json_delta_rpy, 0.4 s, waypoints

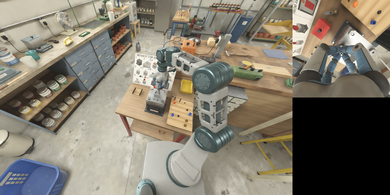R 540 159 199, 0 0 -100, -95 31 0, 5, tips 0 -12 157, 13 0 157, 0 12 157, -12 0 157. Base. Camera 14 175 747, 60 10 -80, 16 -99 0

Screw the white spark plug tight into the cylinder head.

{"arm": {"position": {"x": 0.1, "y": 0.0, "z": 0.5}, "rotation": {"roll": 0.0, "pitch": 0.0, "yaw": -17.6}, "grip": 0.00, "thumb": {"thumb_x": 0.0, "thumb_y": 33.0, "thumb_z": -27.9}, "index": {"index_x": -47.4, "index_y": 0.0, "index_z": -47.4}, "middle": {"middle_x": 0.0, "middle_y": -48.8, "middle_z": -48.4}, "ring": {"ring_x": 47.9, "ring_y": 0.0, "ring_z": -47.9}}}
